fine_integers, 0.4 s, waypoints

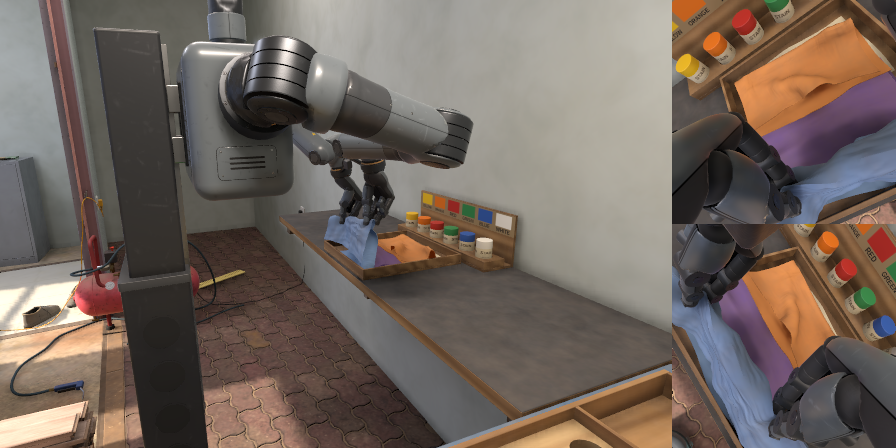R 412 157 947, -38 -16 -91, 85 34 -41, 0, tips 15 40 125, 24 54 125, 6 53 126, -14 43 56. L 414 315 912, -39 -6 -92, -91 -13 39, 0, tips 17 -38 124, 24 -51 125, 6 -49 125, -14 -43 56. Base. Camera -77 -822 1218, 36 90 -25, 93 -38 -1
41235,15716,94687,-16040,-23756,5164,0,1516,4033,12486,2407,5389,12536,560,5317,12610,-1355,4271,5608,41361,31471,91165,21201,-18458,-3687,0,1661,-3793,12433,2384,-5132,12499,560,-4867,12458,-1355,-4267,5630,0,0,0

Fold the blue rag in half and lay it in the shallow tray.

41289,15699,94224,-16033,-23759,5167,0,1921,6615,11496,2295,4166,12051,560,4091,11959,-1345,4275,5600,41360,31496,90644,21201,-18455,-3686,8,1934,-6133,11490,2277,-3755,11897,560,-3889,11918,-1338,-4219,5663,1,0,0
